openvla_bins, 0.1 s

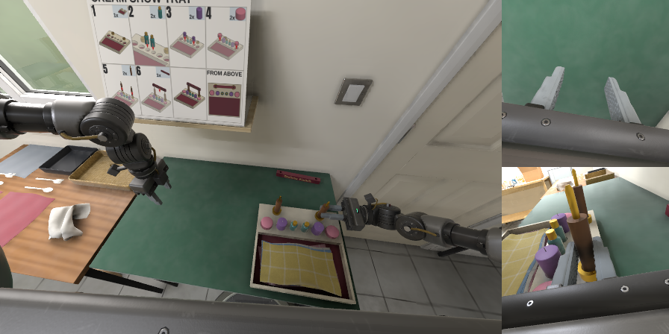R 278 170 636, -98 -3 20, 15 -75 64, 21. L -302 91 575, 0 66 75, 15 -74 65, 55. Base. Head 3 49. Camera 1444, 0 -66 -75

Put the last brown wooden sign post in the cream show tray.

128 128 128 128 128 128 26 128 128 128 128 128 128 128 128 128 128 128 128
